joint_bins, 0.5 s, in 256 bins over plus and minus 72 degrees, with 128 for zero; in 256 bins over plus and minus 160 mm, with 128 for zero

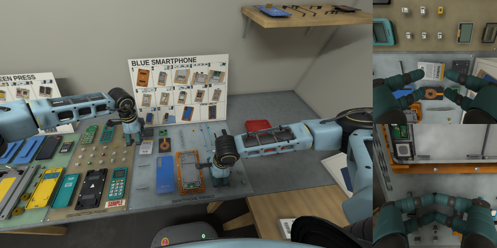R joints 81 50 -116 126 64 -68 83, 327 -161 2, 0 0 -100, 100 -1 0, 0, tips 19 -7 108, 19 8 109, -19 6 108, -19 -7 108. L joints 94 34 -112 87 -86 70 51, 512 157 75, 0 0 -100, 100 -2 0, 31, tips 19 23 109, 19 -24 109, -19 -24 109, -19 24 109. Torso joints 688. Base. Head -8 50. Camera 130 -10 600, 64 -8 -77, -13 -99 0

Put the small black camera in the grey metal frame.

134 124 131 128 137 124 129 0 128 128 128 128 128 128 128 128 128 128 128 128 128 128 128 128 128 128 128 70 128 128 128 128 128 128 128 128 128 128 128 128 128 128 128 128 128 128
